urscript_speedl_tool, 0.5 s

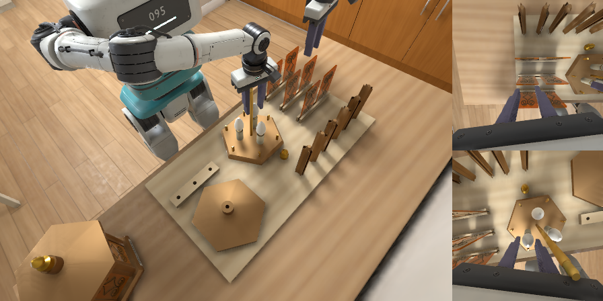R 38 652 560, 0 100 0, -90 0 -44, 40. L 244 569 736, 0 100 0, -62 0 -79, 40. Base. Camera 781, -7 85 52, 100 8 0

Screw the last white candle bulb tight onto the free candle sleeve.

speedl(in_tool([-0.001, 0.001, 0.000, 0.00, 0.00, -0.27]), a=5) # right
rq_move(176) # right
speedl(in_tool([0.000, 0.000, 0.000, 0.00, 0.00, 0.00]), a=5) # left
rq_move(175) # left
set_base([0.000, 0.000, 0.000])
